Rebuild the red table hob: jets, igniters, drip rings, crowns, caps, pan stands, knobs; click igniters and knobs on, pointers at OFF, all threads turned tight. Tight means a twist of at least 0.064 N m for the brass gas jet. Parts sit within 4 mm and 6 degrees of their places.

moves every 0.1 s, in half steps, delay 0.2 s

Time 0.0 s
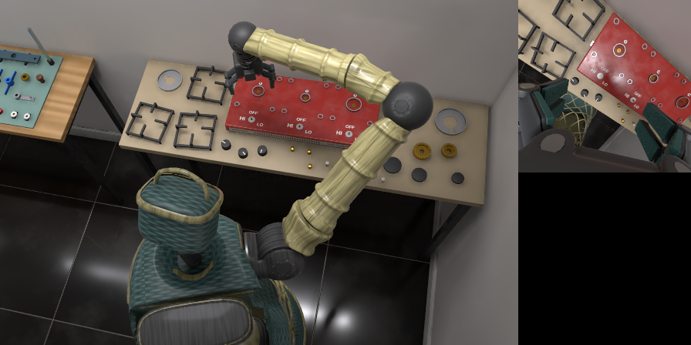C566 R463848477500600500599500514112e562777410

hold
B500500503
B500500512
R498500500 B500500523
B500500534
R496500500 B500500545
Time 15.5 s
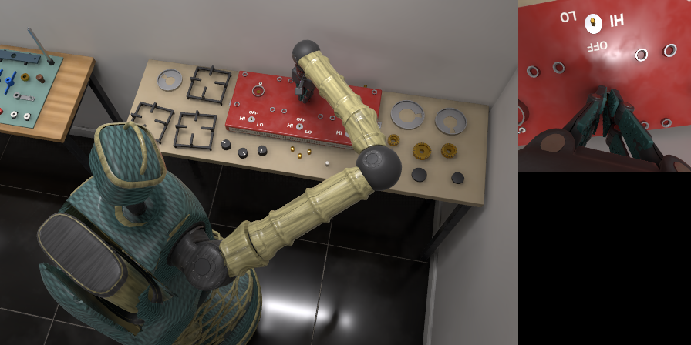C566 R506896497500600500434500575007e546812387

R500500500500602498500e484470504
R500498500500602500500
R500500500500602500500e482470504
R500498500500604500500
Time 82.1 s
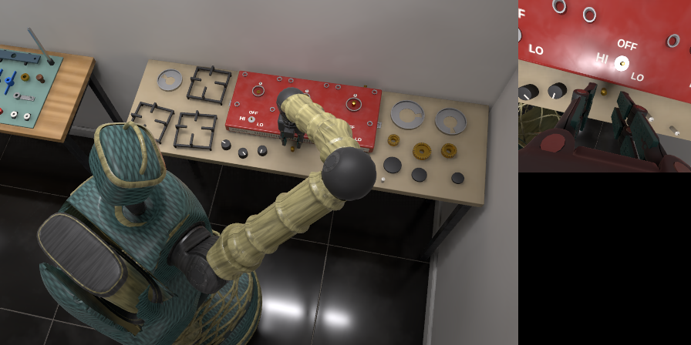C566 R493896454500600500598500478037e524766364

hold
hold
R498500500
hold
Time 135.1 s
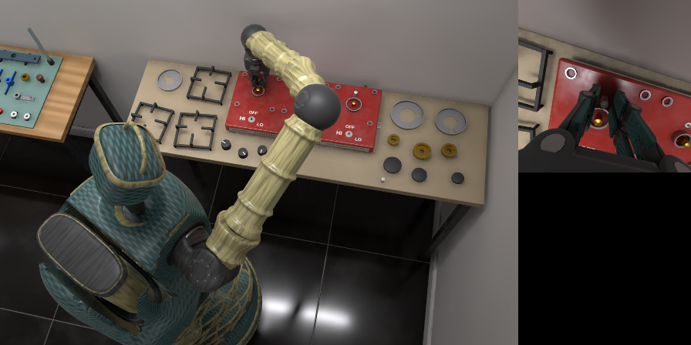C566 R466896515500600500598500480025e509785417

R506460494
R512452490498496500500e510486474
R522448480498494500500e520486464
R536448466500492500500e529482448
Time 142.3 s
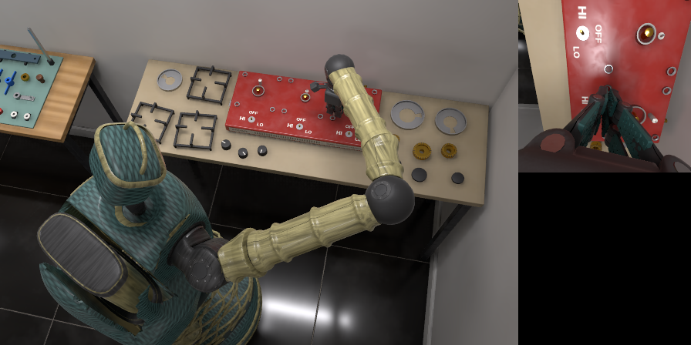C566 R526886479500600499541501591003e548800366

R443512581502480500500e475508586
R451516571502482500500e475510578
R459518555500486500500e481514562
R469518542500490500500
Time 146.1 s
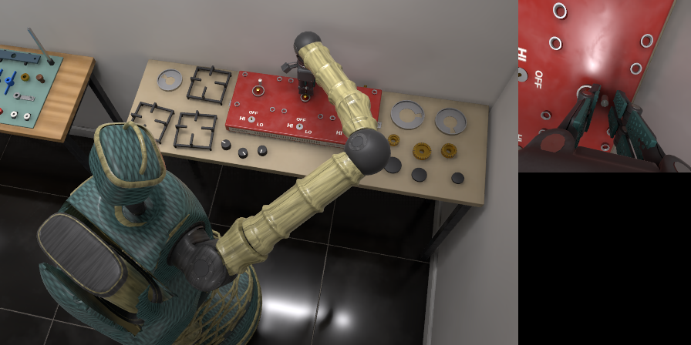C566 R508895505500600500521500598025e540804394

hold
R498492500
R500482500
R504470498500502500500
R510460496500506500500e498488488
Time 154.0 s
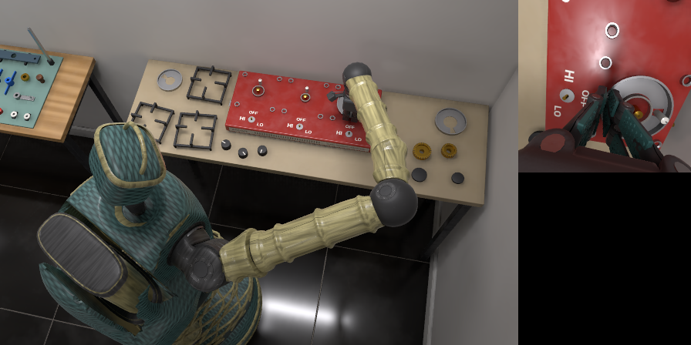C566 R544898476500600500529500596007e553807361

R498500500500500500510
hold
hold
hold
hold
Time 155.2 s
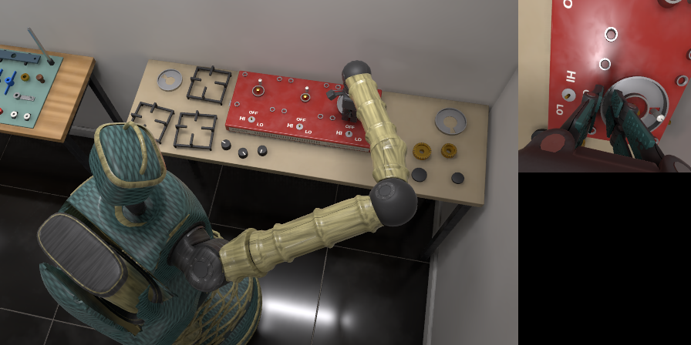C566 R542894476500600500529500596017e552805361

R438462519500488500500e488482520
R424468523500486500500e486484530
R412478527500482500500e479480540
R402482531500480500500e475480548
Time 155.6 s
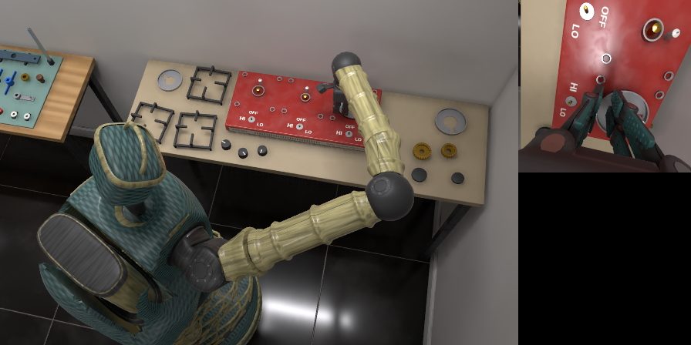C566 R531886480500600500521500598017e549800365

R394486533500480502500e475484554
R392492533500480502500e473484558
R392494533500480500500e469486562
R392496533500480500500e467488564
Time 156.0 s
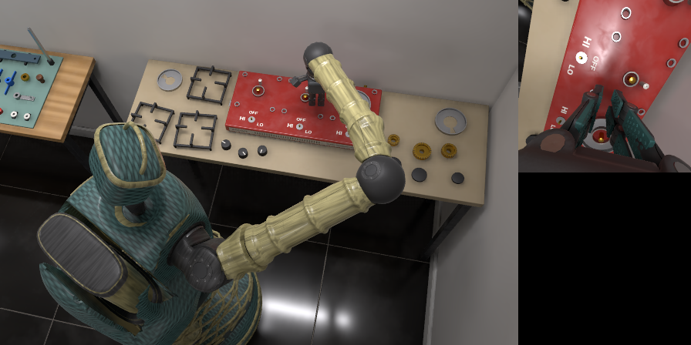C566 R509883486500600500506500600017e543796377

R392498533500480502500e465490566
R392500533500478502503e461492568
R392502533500478502500e459494567
R392502535500480502500e455496569
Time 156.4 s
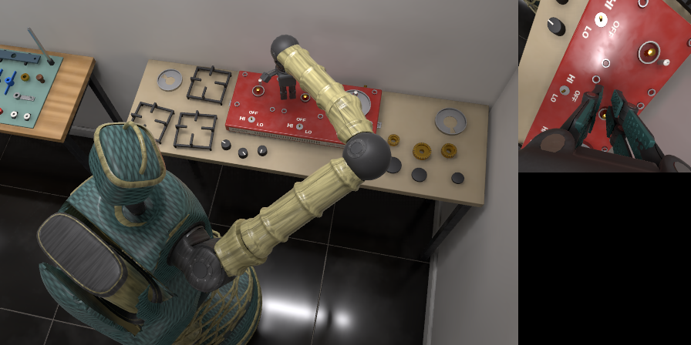C566 R485882493500600500491500600017e534793392

R392502535500480500500e453498569
R392504533502480500500e451500569
R392508531502480502500e447502567
R392508531500478502500e445506569
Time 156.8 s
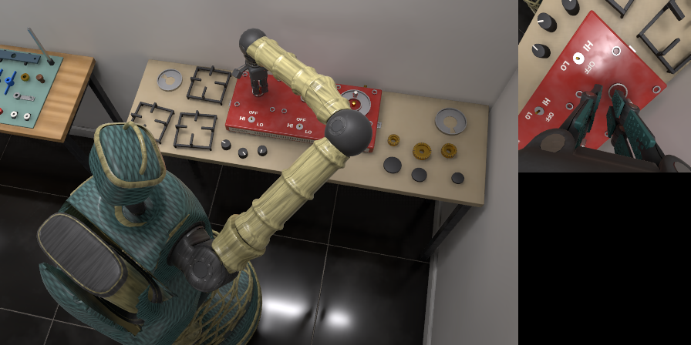C566 R461883501501600499475501597020e524792408

R394510533500478500500e441510569
R394512533502480500500e437510567
R394514533500480502500e435514567
R394516531500480502500e433516565
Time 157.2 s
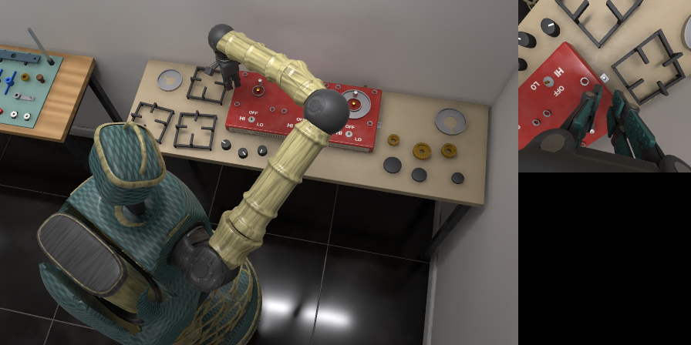C566 R437885508501600500459501591020e510794423

R396522531502480500500e431520563
R398524531502480500500e431524561
R404528529502482502500e433526557
R410534527500484502500e435530551
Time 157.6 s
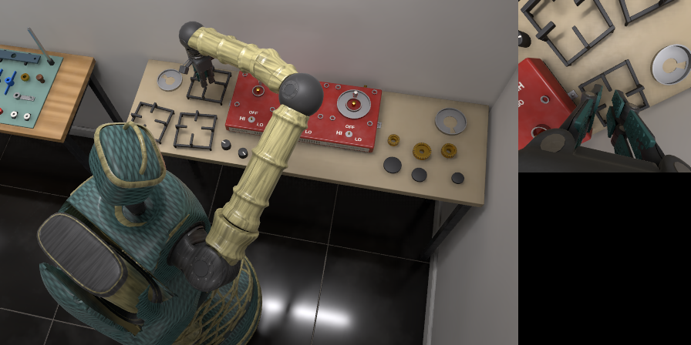C566 R413889515501600500446501584020e494798438

R422536523500484500500e441532545
R436534519502486500500
R452532513502490502500
R466528510502494502500
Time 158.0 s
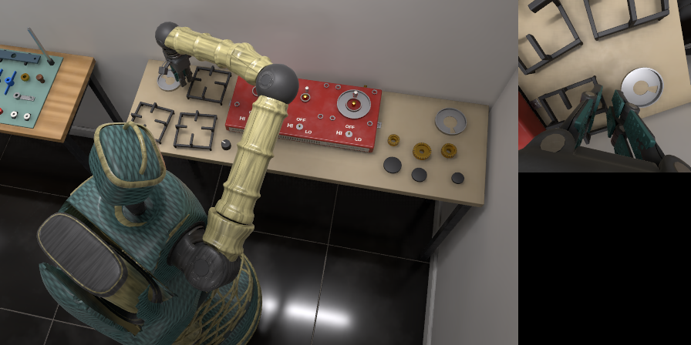C566 R394896521501600499435501576020e481805448

R478520506502496500500
R488514504
R494508502
R498506500
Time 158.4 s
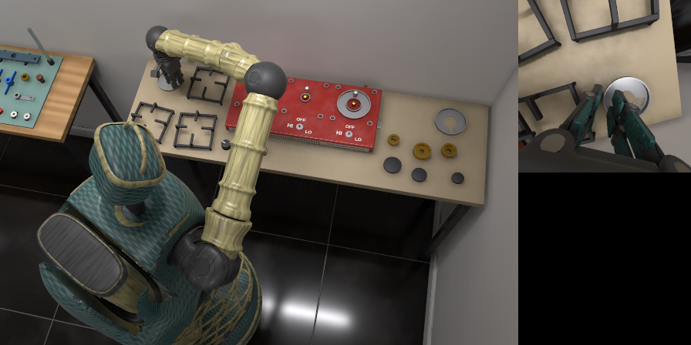C566 R387902523500600500432500573020e476807451

hold
hold
hold
hold
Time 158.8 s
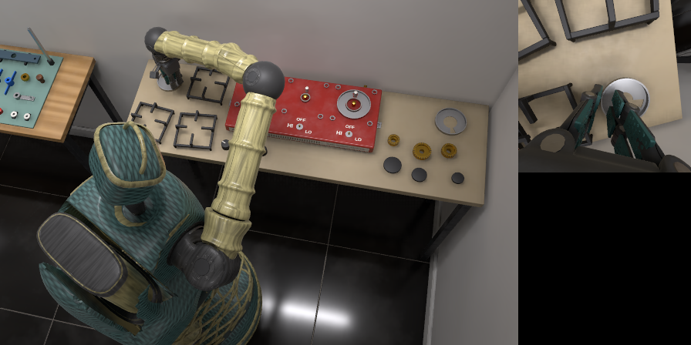C566 R387903523500600500432500573020e475808452

hold
hold
R502500500
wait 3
R500516500
R502532500e502522508
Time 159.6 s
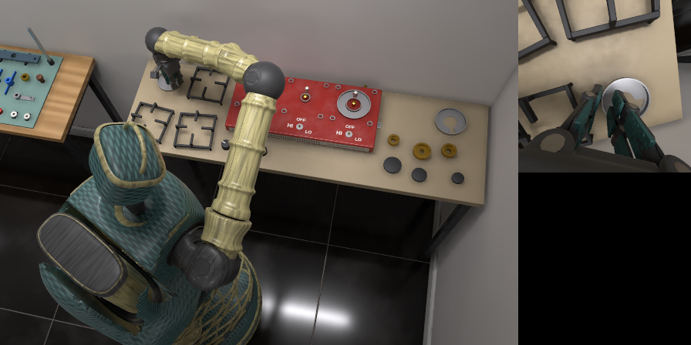C566 R387903523500600500432500573020e476808452

R500536500
R500528502
R500514500
hold
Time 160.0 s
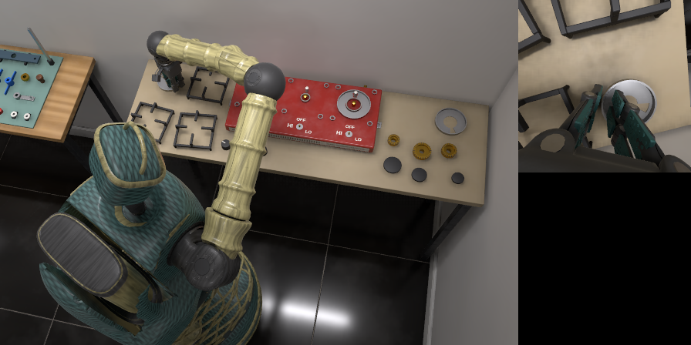C566 R387909523500600500432500573020e476811453

hold
R500500500500498500480
hold
hold
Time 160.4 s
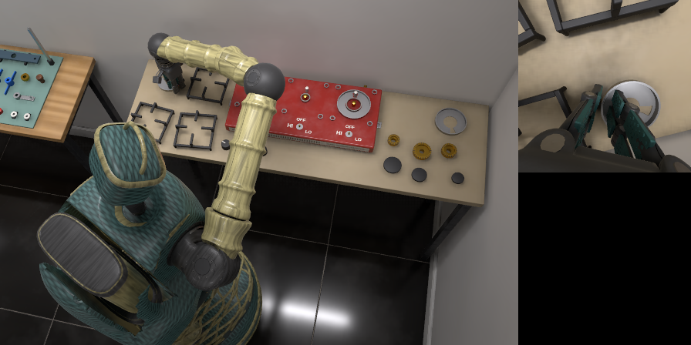C566 R387911523500600500432500573020e476812453

hold
hold
hold
R500490500
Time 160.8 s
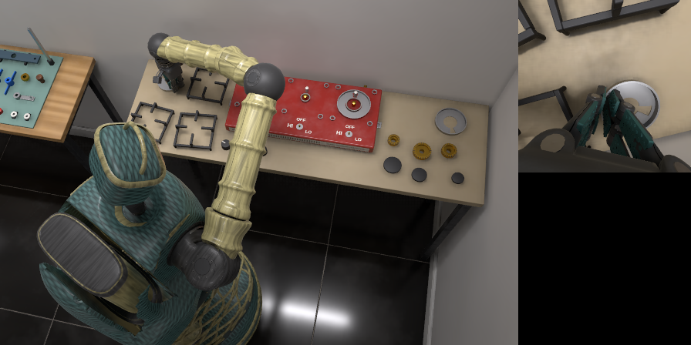C566 R387911523500600500431500573008e476812453

R502480500
R504470498500502500500
R506462498
R512450496500504500500e516480486
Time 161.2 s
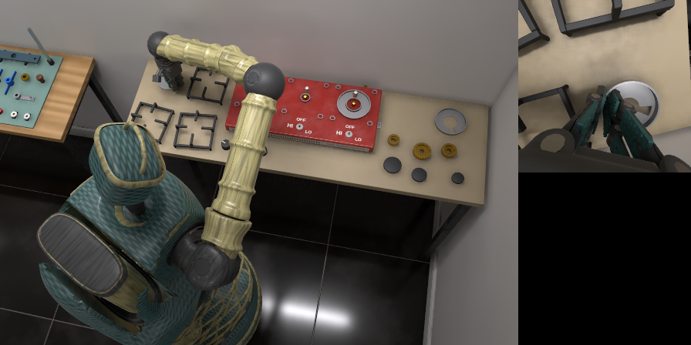C566 R388907523500600500432500573008e476810452

R522444492500506500500
R540442489500510500500
R552440483498514500500
R568446479498520500500e555466455
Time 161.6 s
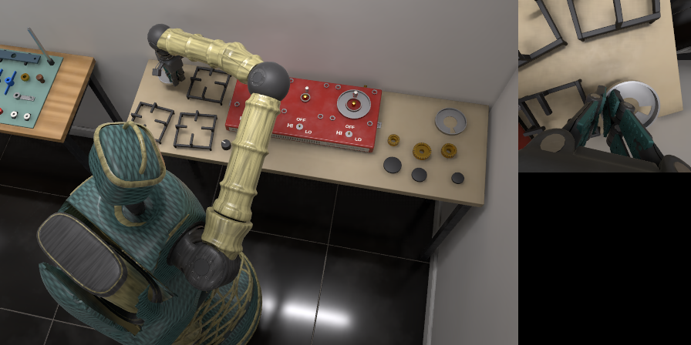C566 R393895522500600500435500576008e481803447

R582454475500522500500e565468449
R594464471500524500500e569470443
R600472469498526500500e569472439
R604478467498528500500e569476437
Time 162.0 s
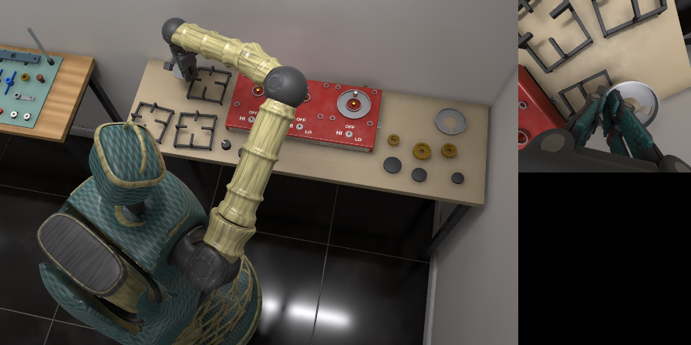C566 R411885516500600501449499586008e495795436

R606484467498530500500e567478435
R608488467498528500500e565482433
R606490467500528498500e561486433
R606494467500528498500e559490433
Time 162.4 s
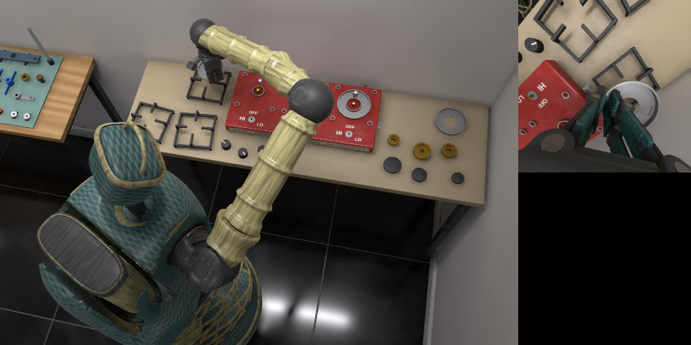C566 R434881509499600500469500595008e510791421

R606498465498528498500e555492433
R606500467498530500500e553496433
R606502467500530500500e549498433
R606504467500528498500e547500435
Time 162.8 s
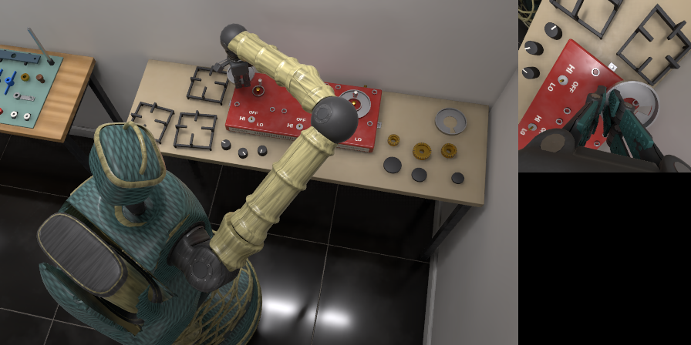C566 R458880501499600500491500600008e523789406

R604508467500528498500e543504437
R600512469498526500500e539506440
R594516471498524500500e535508446
R584520473500524498500e531510452
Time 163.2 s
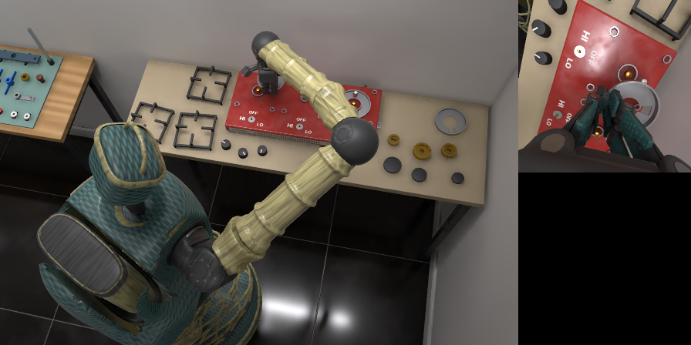C566 R482882494499600500512500599008e533790391

R574522477500520498500e527512460
R558520483500516498500e520510470
R542518487500512498500
R526516490500508498500
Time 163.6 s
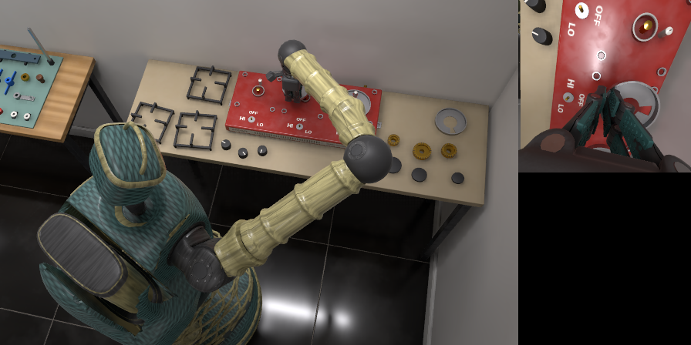C566 R498887489499600500528500596008e539793382

R516510494
R510506498500502500500
R504504500
hold
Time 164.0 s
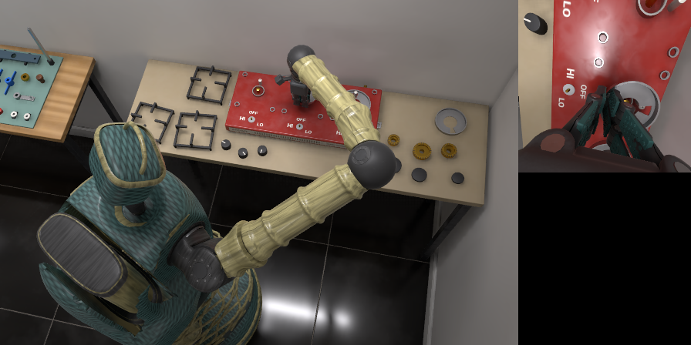C566 R503890487500600500532500595008e541794380

hold
hold
R500500500
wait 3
R498508500
R496518500
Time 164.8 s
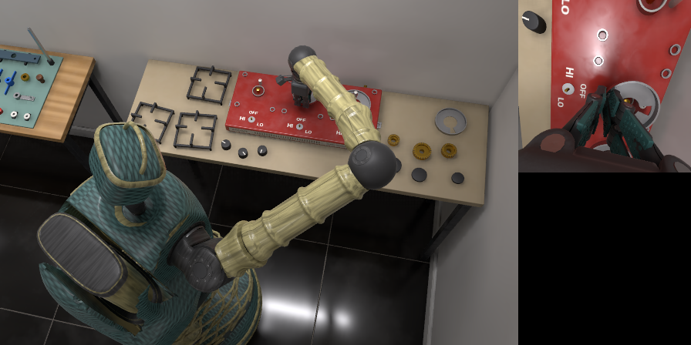C566 R503890487500600500532500595008e541794380

R496522500
R498522500
R498520498
R500518500e506514504
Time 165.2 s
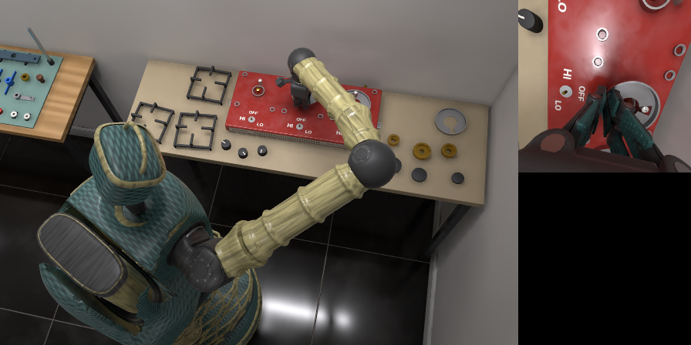C566 R503894487500600500532500595008e541795382

R500516500
R500514500
R498506500
hold
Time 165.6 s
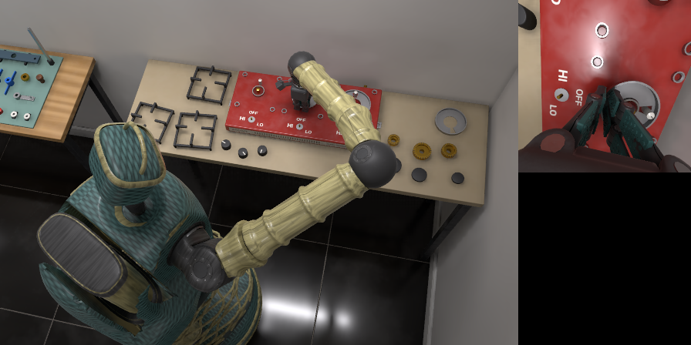C566 R503898487500600500532500595008e542797383

hold
R500500500
hold
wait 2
R500500500500500500510
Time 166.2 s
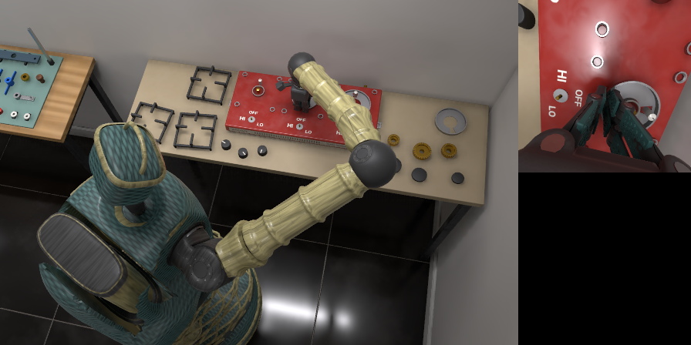C566 R503898487500600500532500595008e542797383

R500500500500500500508
hold
hold
hold
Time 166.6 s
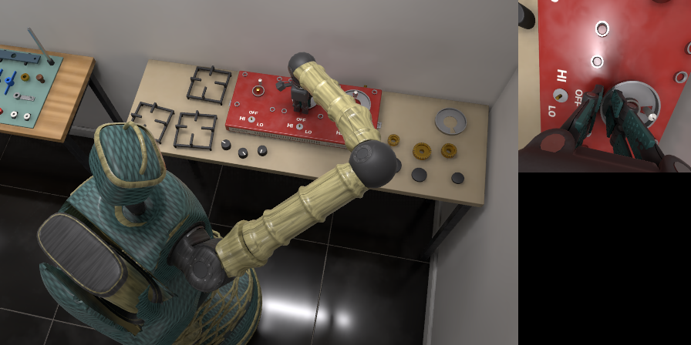C566 R503898487500600500532500595016e542797382

hold
R498492500
R500484500
R506472500500502500500
R514464500500506500500
R530458498500512500500
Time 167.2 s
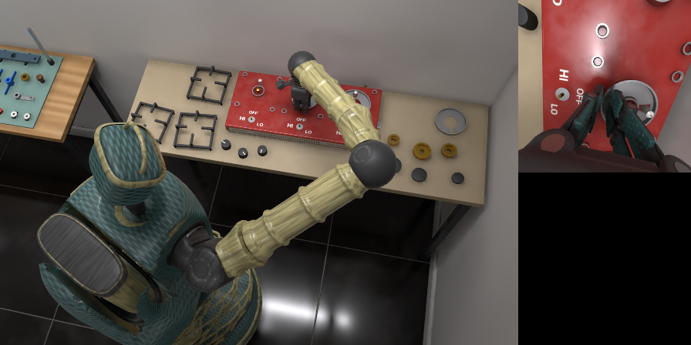C566 R503895487500600500532500595016e541796381

R544456499500518500500e504490474
R564458497500526500500e506494470
R580464495500534500500e506494470
R596472495500540500500e508498470
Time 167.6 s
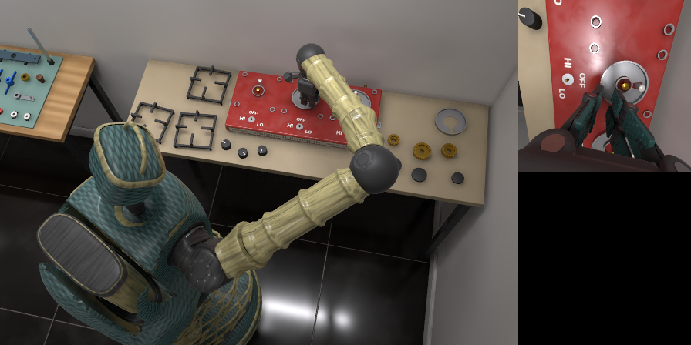C566 R513885487500600500545500589016e542793375

R606480495500546498500e508502476
R614490493500548498500e510506480
R616494493500548498503e510508486
R616498493500550498500e508510492
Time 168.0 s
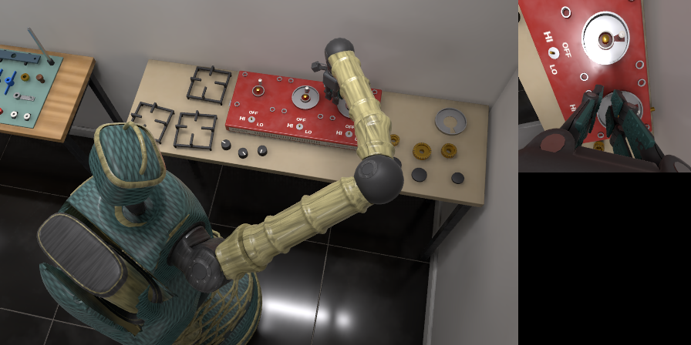C566 R536881486499600500572500569016e544794369

R616504493500550498500e508514498
R616506495500548498500e508516504
R618508494500548498500e508518508
R616512493500550498500e508520514
